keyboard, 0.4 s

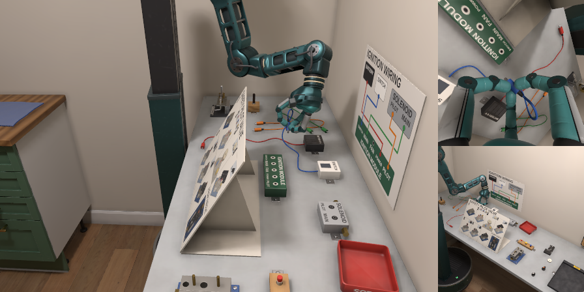R 207 516 1002, -40 90 16, -22 -27 94, 10, tips 0 -10 134, 13 8 137, -13 8 137. Base. Camera 1490, -1 50 87, 100 3 0

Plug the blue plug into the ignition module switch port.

> a30 f20 s10 i14 e5 l4 x10
